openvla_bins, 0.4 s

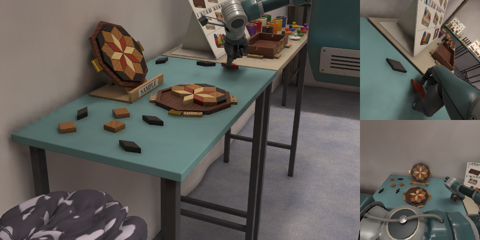R 175 -188 1646, -1 92 39, 22 -38 90, 12, tips 18 27 107, 18 64 108, 7 44 72, -10 40 63, -21 39 57. Base. Camera 479, 1 -92 -39

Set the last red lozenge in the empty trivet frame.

108 126 89 128 105 118 0 128 129 128 128 126 128 128 128 124 128 128 124 128 129 126 128 128 128
